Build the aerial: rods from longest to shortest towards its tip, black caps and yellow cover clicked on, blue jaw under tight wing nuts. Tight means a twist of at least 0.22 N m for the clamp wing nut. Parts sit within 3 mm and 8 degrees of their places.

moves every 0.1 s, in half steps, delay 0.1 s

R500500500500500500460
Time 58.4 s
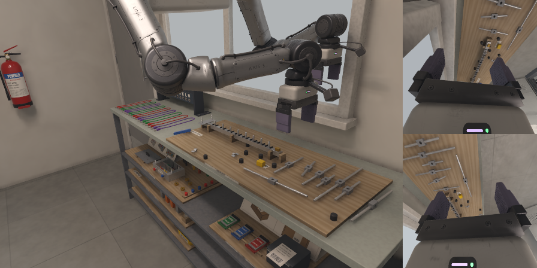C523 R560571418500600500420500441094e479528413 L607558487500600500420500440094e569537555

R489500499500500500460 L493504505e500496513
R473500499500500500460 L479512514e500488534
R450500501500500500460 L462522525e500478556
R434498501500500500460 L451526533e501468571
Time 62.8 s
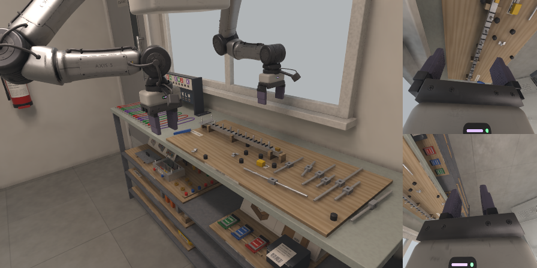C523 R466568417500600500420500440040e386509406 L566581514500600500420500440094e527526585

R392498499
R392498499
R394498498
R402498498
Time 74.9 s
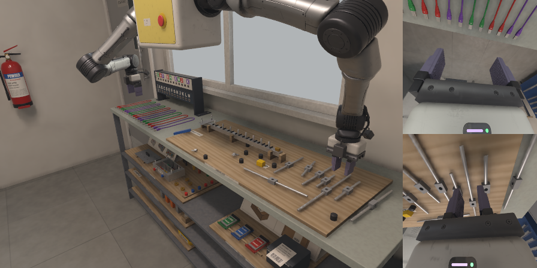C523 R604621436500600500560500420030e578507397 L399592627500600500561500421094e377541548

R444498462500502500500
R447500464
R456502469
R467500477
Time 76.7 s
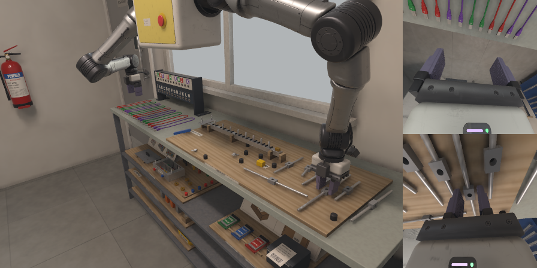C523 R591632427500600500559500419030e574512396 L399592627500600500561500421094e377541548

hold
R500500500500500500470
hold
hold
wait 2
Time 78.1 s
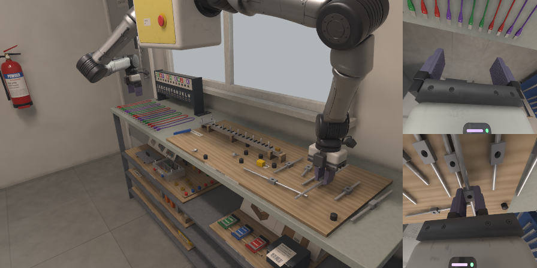C523 R588620433500600500559500419019e576503395 L399592627500600500561500421094e377541548

R448472586
R445486591
R445492594
R445494594
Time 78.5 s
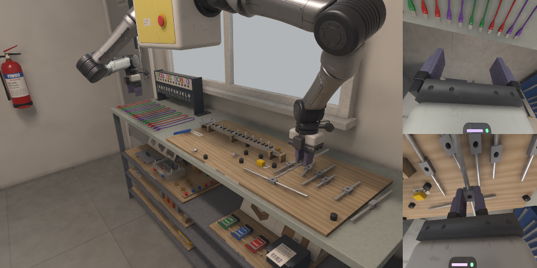C523 R576616452500600500559500419019e574511396 L399592627500600500561500421094e377541548

R443492593
R443494593
R443494593
R445494594
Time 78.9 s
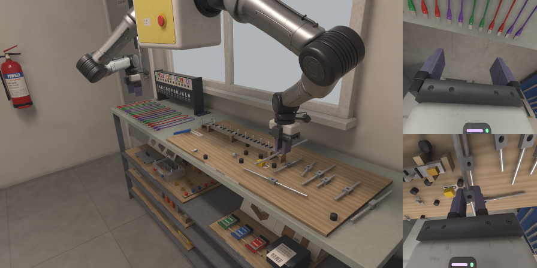C523 R564615472500600500559500419019e568529401 L399592627500600500561500421094e377541548

R445494591
R446492592
R443492593
R443494593
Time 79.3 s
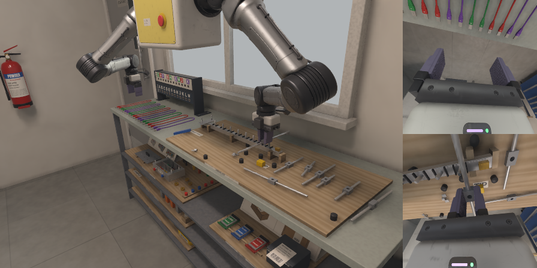C523 R553613492500600500559500419019e561548413 L399592627500600500561500421094e377541548

R443494593
R445492594
R445492594e469560592
R446494592e469554595
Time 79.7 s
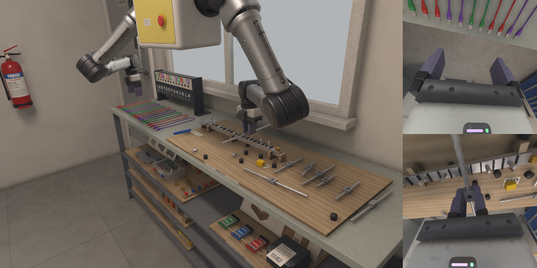C523 R540612513500600500559500419019e554563432 L399592627500600500561500421094e377541548

R445494591e466548595
R445492591
R443492593
R445492594
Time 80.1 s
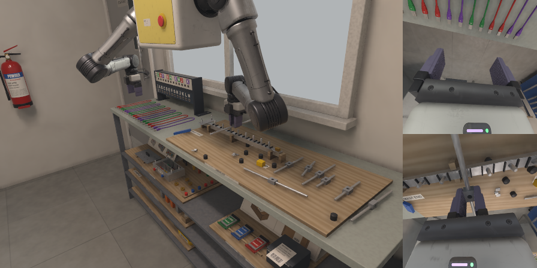C523 R529610533500600500559500419019e546572453 L399592627500600500561500421094e377541548

R443494593
R445494591
R446496590e465504594
R451500583
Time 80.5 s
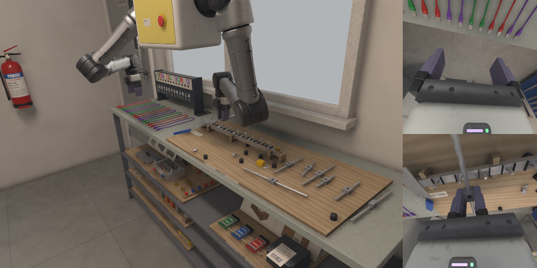C523 R517609553500600500559500419019e537575475 L399592627500600500561500421094e377541548

R458508571
R468518551
R480524532
R492516514
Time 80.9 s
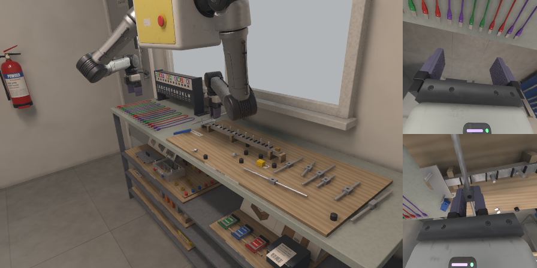C523 R509612565500600500559500419019e531574486 L399592627500600500561500421094e377541548

R498506503
hold
hold
R503502500
R504508501
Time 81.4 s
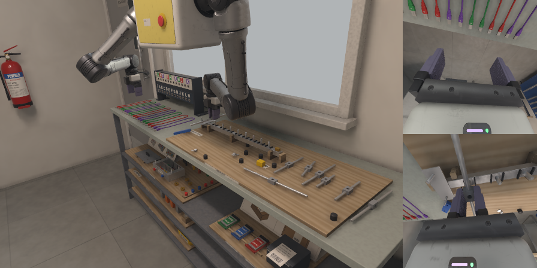C523 R509613565500600500559500419019e530574486 L399592627500600500561500421094e377541548

R504512501
R502516501
R500520500
R498522499
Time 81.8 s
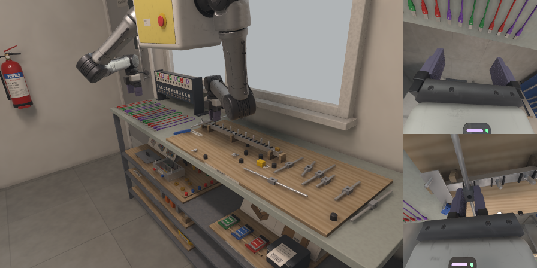C523 R510617565500600500559500419019e530574486 L399592627500600500561500421094e377541548

R498522499
R500520500
R500516500
R500510500500500500510
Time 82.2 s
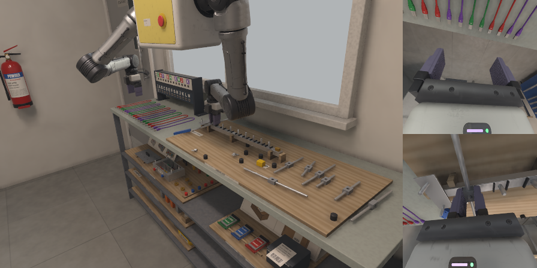C523 R510621565500600500559500419019e530574486 L399592627500600500561500421094e377541548

R500504500500500500507
hold
hold
hold
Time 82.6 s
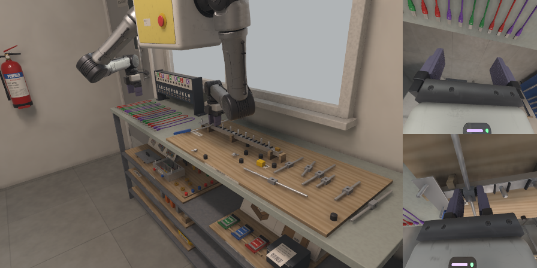C523 R510622565500600500559500419025e530574486 L399592627500600500561500421094e377541548

hold
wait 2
R501476496500502500500
R505454486500504500504
R514446463500512500500e513504464
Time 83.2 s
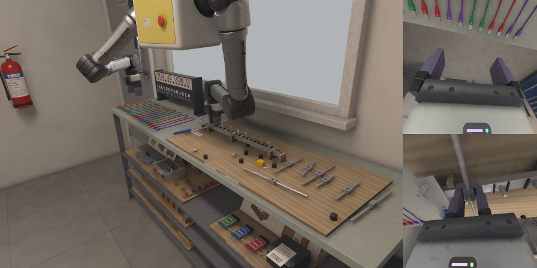C523 R510618565500600500558500419026e530574485 L399592627500600500561500421094e377541548

R525452436500522500500e515506438
R532472413500528500500
R537492400500534500500
R538504395500536500500
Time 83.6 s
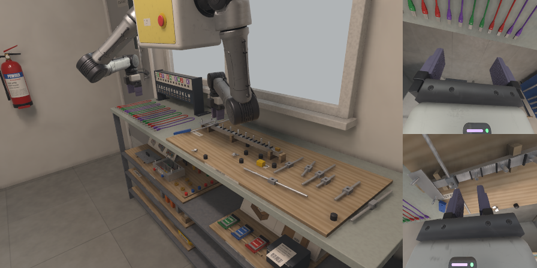C523 R515610550500600501544501410030e532576467 L399592627500600500561500421094e377541548

R538510395498536499500
R540512397498538499500e503484391
R540512397500538500500
R538510395500538500500
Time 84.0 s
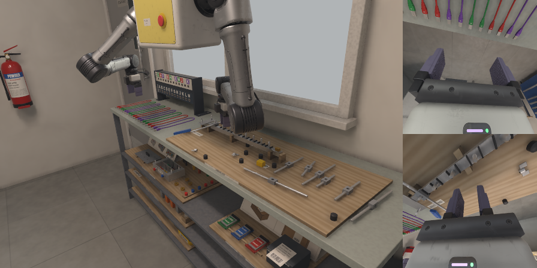C523 R524612527500600500517500402030e532572443 L399592627500600500561500421094e377541548

R538510395500538500500
R537512397500538500500e501456397
R538512398498538499500
R540510397498538499500
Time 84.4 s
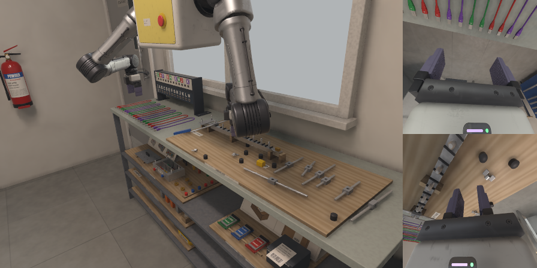C523 R532614505500600501489501401030e532563420 L399592627500600500561500421094e377541548

R537510397500538500500
R538512395500538500500
R538512398500536500500e508426421
R538510398500536500500
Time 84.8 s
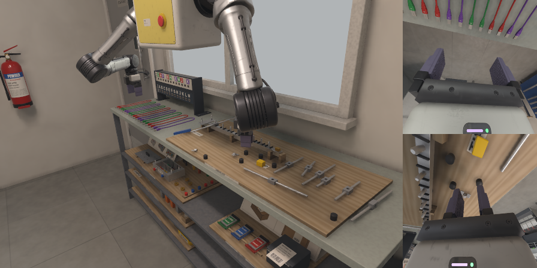C523 R540617482500600500461500408030e532548402 L399592627500600500561500421094e377541548

R540510397500536500500
R536510399500536500500
R535510403498534499500
R532510416498528499500e510440465
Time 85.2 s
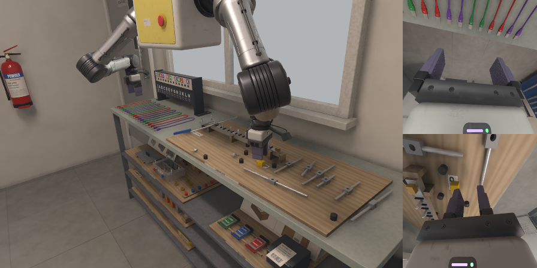C523 R548619460500600500438500422030e532532389 L399592627500600500561500421094e377541548

R525508431500522500500
R519504449500516500500
R513504464500512500500
R506502482500506500500
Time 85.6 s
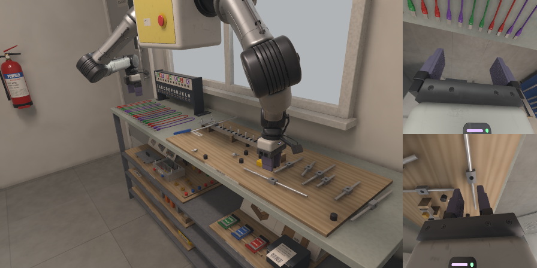C523 R553620447500600500427500432030e534524384 L399592627500600500561500421094e377541548

hold
hold
hold
R499516502
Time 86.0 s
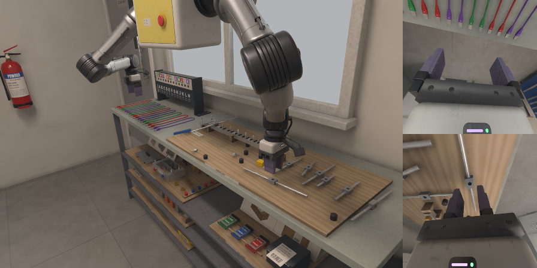C523 R554620445500600500425500433030e534523384 L399592627500600500561500421094e377541548

R499532502
R499540502500502500500
R499540502
R500534500
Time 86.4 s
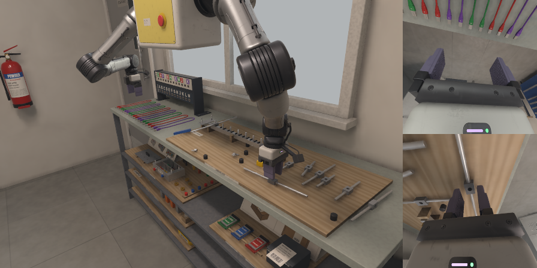C523 R554628446500600500425500434030e531529387 L399592627500600500561500421094e377541548

R500528500
R500516500
hold
hold
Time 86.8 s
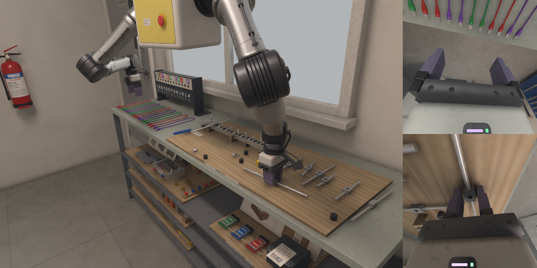C523 R553632446500600500425500434030e530532388 L399592627500600500561500421094e377541548

R500500500500500500470
hold
R500500500
hold
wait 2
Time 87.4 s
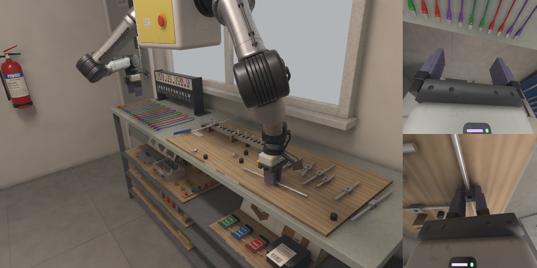C523 R553632446500600500425500434019e530532388 L399592627500600500561500421094e377541548

hold
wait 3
R498478506500496500500
R494456518500492500500e517482491
R487450543500484500500e518494499
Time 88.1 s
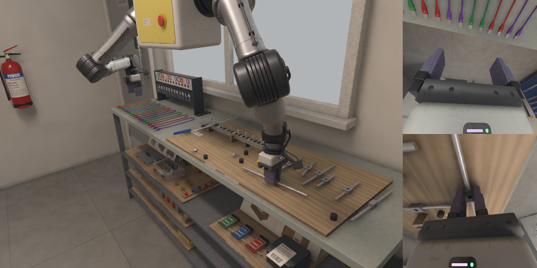C523 R553629447500600500426500433019e532530387 L399592627500600500561500421094e377541548

R481454567500476500500e514516511
R473464588500470500500e509540527
R468474597500464500500
R467478601500460500500
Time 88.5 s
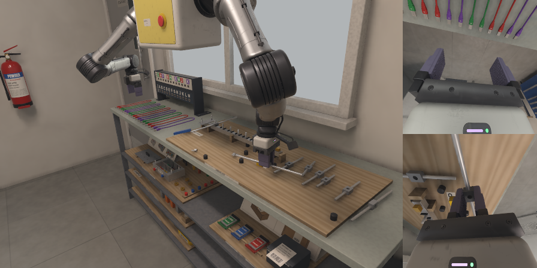C523 R548620462500600500440500420019e534537392 L399592627500600500561500421094e377541548

R466482603500460500500
R466482603502460501500
R467482601500460503500
R467482601499458502500e512568583
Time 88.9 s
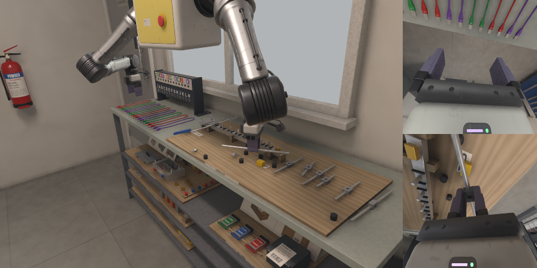C523 R541616484500600500467500406019e534553406 L399592627500600500561500421094e377541548

R467482601500458500500e513564588
R467482601500458500500e509558593
R466484600502458501500e508554597
R467482601502460501500e509548603
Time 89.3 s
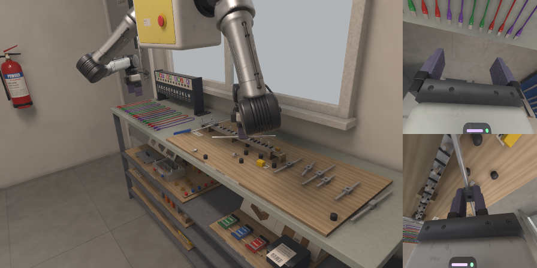C523 R534612506500600500498500400019e536566427 L399592627500600500561500421094e377541548

R467482601500460500500e508542607
R466482603500460500500e510532611
R466484603500460500500
R467484601500460500500
